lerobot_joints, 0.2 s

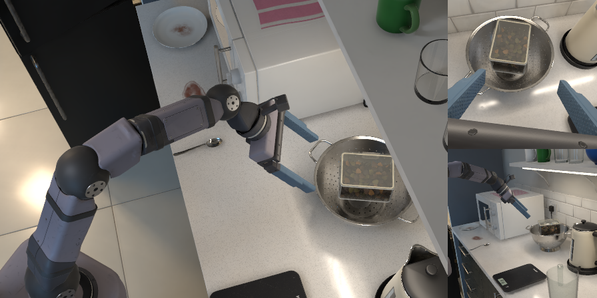R joints 22 25 85 142 -47 66, 550 -325 247, 26 -58 -77, -92 -40 -1, 116. Torso joints 864. Camera -87 -600 1443, 41 33 -85, 51 -86 -8
{"j1.pos": 21.7, "j2.pos": 24.5, "j3.pos": 84.9, "j4.pos": 142.4, "j5.pos": -46.8, "j6.pos": 65.7, "grip.pos": 91, "t1.pos": 864.0}

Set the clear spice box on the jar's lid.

{"j1.pos": 21.7, "j2.pos": 24.8, "j3.pos": 84.4, "j4.pos": 142.8, "j5.pos": -47.2, "j6.pos": 65.4, "grip.pos": 91, "t1.pos": 864.0}
